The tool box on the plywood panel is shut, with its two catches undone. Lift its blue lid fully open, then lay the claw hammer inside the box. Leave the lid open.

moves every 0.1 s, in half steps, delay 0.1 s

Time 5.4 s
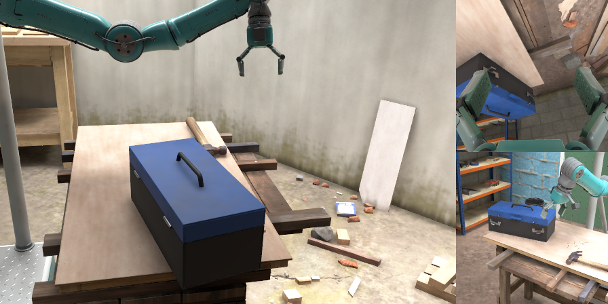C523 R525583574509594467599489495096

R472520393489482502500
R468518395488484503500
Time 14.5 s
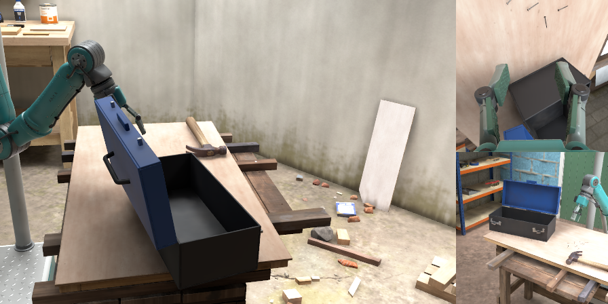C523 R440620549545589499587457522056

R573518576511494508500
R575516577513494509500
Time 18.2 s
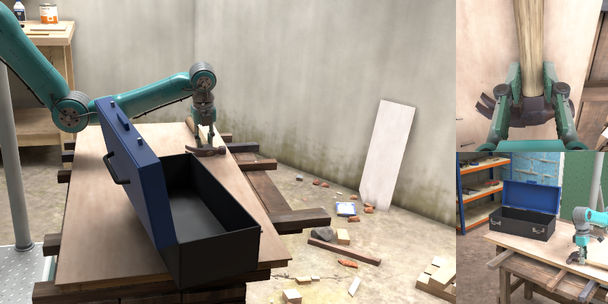C523 R486645600503598520596491528026

R506480492500496500500
R515466483498490499500
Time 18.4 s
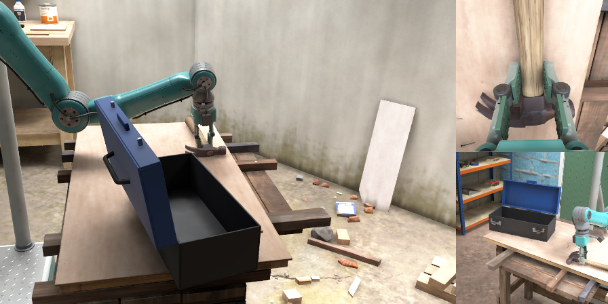C523 R486645600503598520596491528026

R527460470496480499500
R536460457494472501500
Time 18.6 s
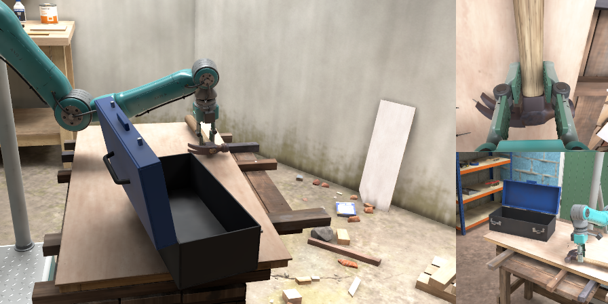C523 R489640596502598519593491536026

R542464449493468500500
R543470445493468500500
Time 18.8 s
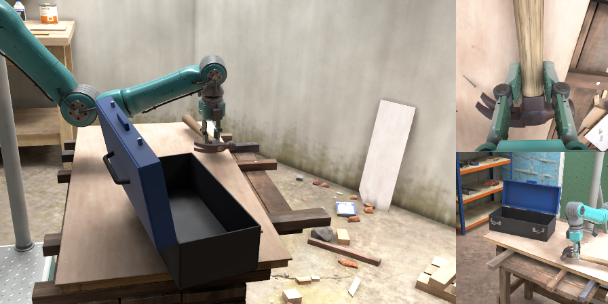C523 R493638592499598518589493544026

R539474444493466500500
R538472441493466500500
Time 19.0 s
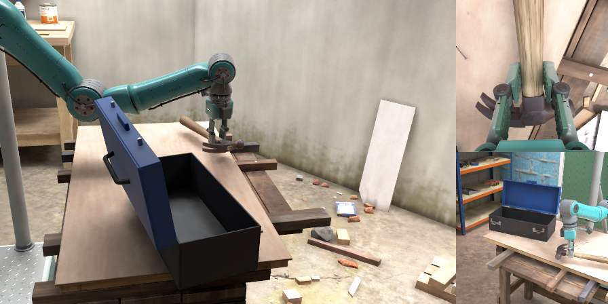C523 R497635586497599515583494556025

R535470442493466500500
R532470439493466500500
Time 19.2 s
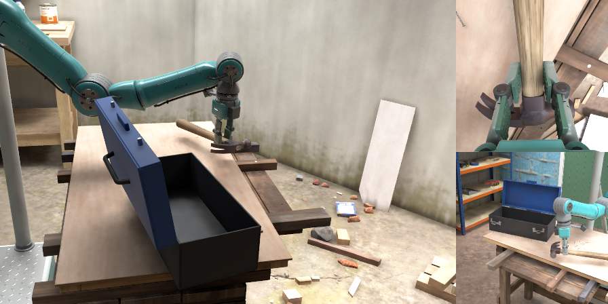C523 R502633580495599512575496566025

R528470441494466501500
R524470443494468501500
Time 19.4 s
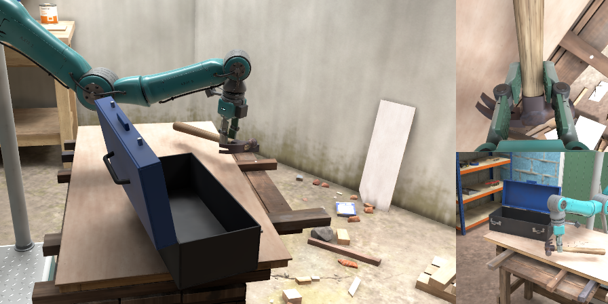C523 R505631573493599509565498576025

R518470451494472501500
R513476462494478501500
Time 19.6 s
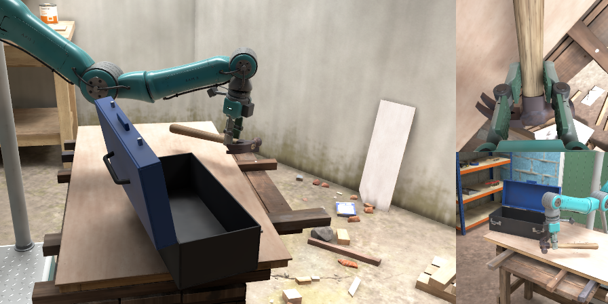C523 R508628567491599507556499583025

R505484479497488500500
R500490493
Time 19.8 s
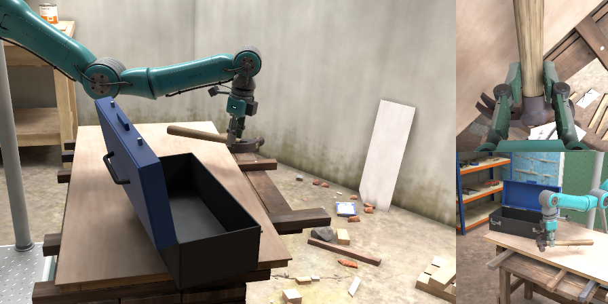C523 R509626564490599505549501587025

hold
hold
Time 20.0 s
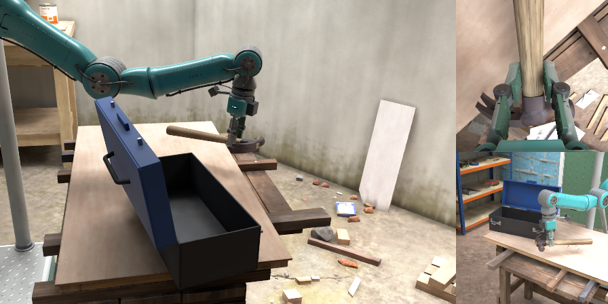C523 R509626563490599504549501587025

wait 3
R498494503
hold
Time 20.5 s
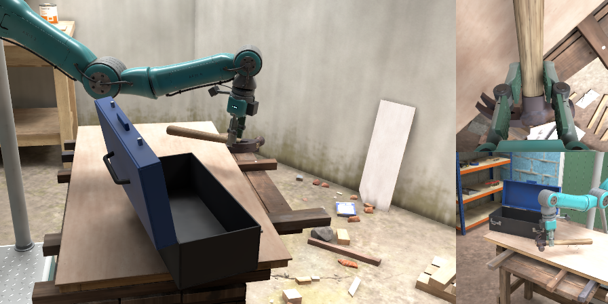C523 R509626563490599504549501587025

hold
hold
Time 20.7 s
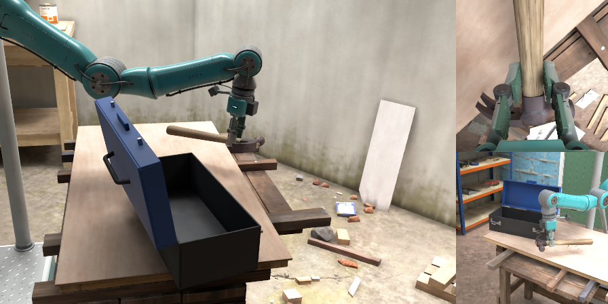C523 R509626564490599504549501587025

R503486482497490500500
R506478465496480502500
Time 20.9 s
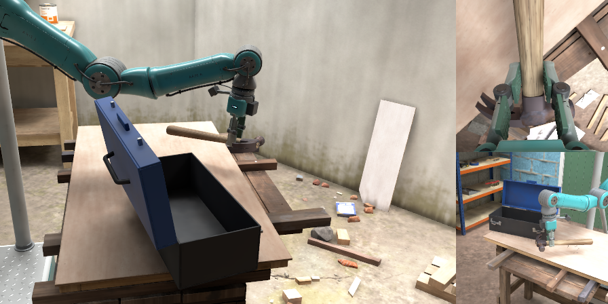C523 R509626564490599504549501587025

R509470450496472502500
R508466442495466504500
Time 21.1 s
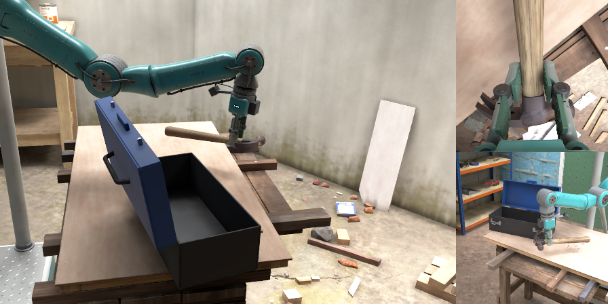C523 R510625560488599502542503591025

R509462437495462504500
R506462438494462505500
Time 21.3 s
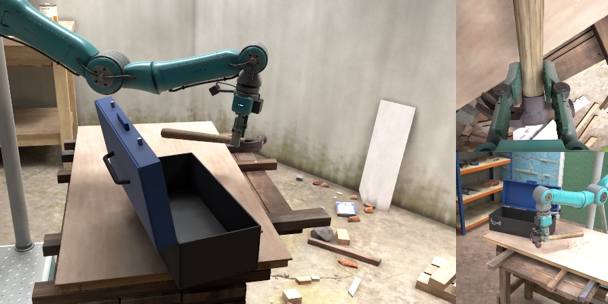C523 R511622554486599499530505595025

R503462438494464505500
R502462437495464506500
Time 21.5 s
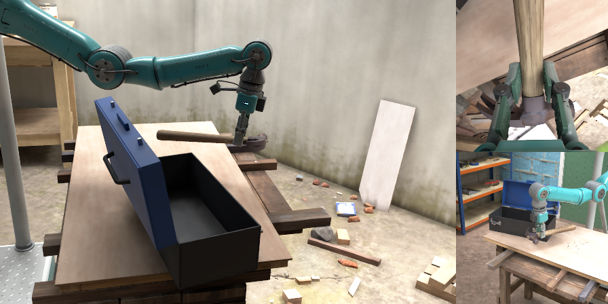C523 R512618547485599495515507599025

R499462437495464506500
R498462439494462505500
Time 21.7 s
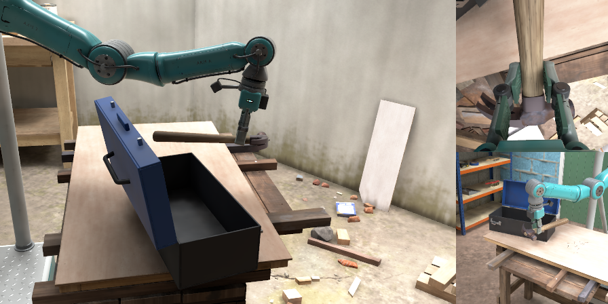C523 R512615540483598491501509600025

R498462439494462505500
R495464439495464506500
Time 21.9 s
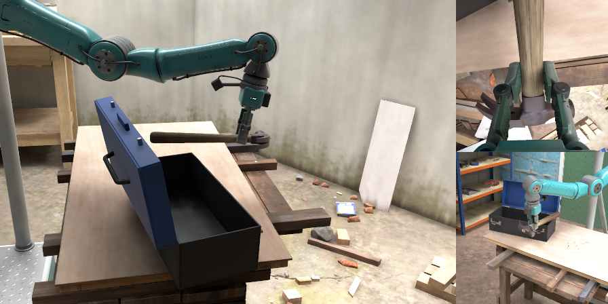C523 R512611533482597487486511598025

R494466441495464506500
R492468440495464506500
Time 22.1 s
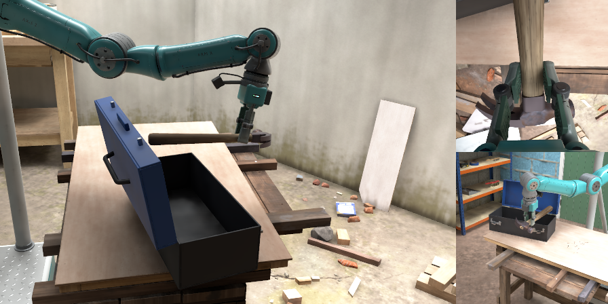C523 R512608526481597482472512595025

R493468442494464508500
R491470444494464508500
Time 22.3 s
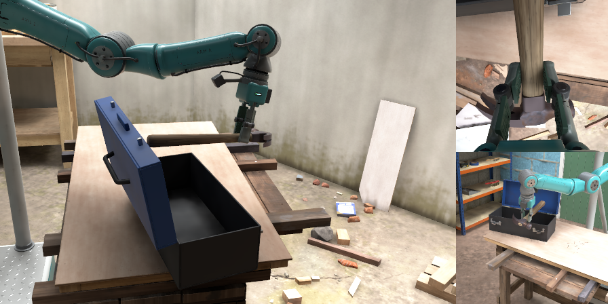C523 R511605520481596478459512590025

R489472445494462508500
R486474445494462508500
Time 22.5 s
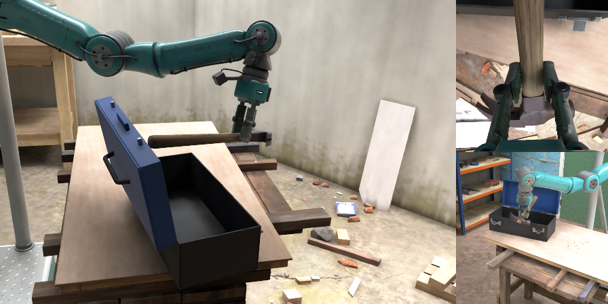C523 R510603513481595474446513583025

R483476448494464508500
R479480450494466508500
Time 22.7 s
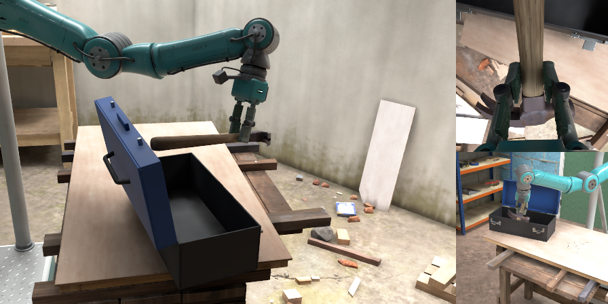C523 R509600507483593469434512574025

R476484455493464510500
R474486458495464511500
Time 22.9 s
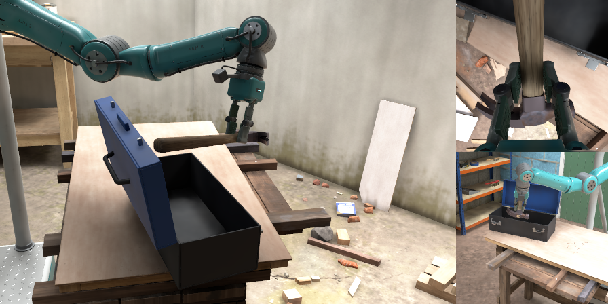C523 R507599501484592465424511564025

R468490462495464511500
R464490464493464510500
